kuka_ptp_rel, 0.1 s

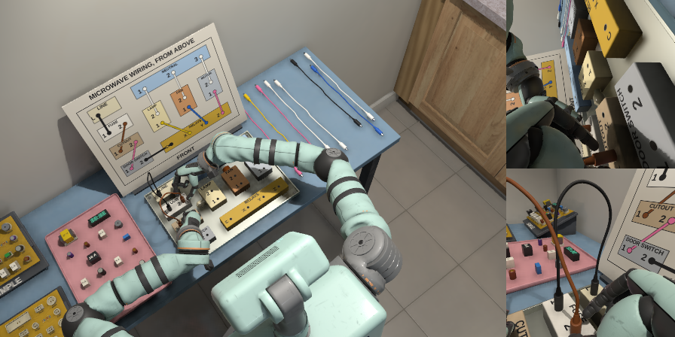R joints 66 39 -55 77 114 -53 25, 563 -7 58, -35 54 -77, 82 57 3, 12, tips 14 22 104, 13 57 105, 5 37 59. L joints 73 41 -76 122 48 -98 63, 487 44 57, 53 36 -77, -59 81 -2, 12, tips 12 -22 105, 13 -56 106, 6 -37 58. Torso joints 236. Base. Camera -75 102 1289, 42 -23 -88, -57 -82 -6

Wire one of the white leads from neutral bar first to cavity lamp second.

R: PTP_REL {A1 1.25, A2 1.19, A3 0.56, A4 0.52, A5 1.33, A6 -1.56, A7 1.18}
R: GRIP(11.6)
L: PTP_REL {A1 1.54, A2 -0.24, A3 1.55, A4 1.22, A5 3.62, A6 -2.86, A7 0.99}
L: GRIP(11.9)
